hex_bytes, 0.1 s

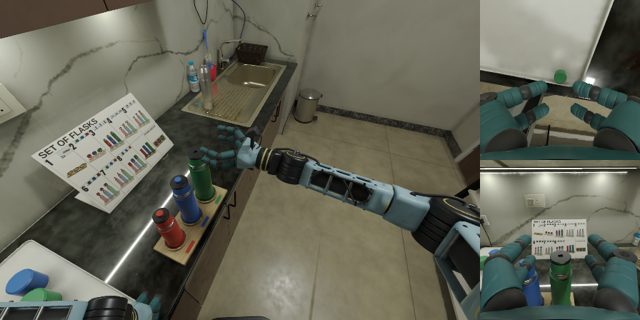R -72 372 404, -92 0 40, 40 0 92, 82, tips 19 -49 131, 19 49 131, -19 48 131, -19 -49 131. L -243 669 22, 0 100 0, 18 0 98, 30, tips 19 23 109, 19 -23 109, -19 -23 109, -19 23 109. Base. Camera 1546, 0 74 68, 100 0 0

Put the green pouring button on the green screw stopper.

80080080080080080044680080080080080080080080080080080080080880986B800800800BB1800800800800800800800800800800800800800800800
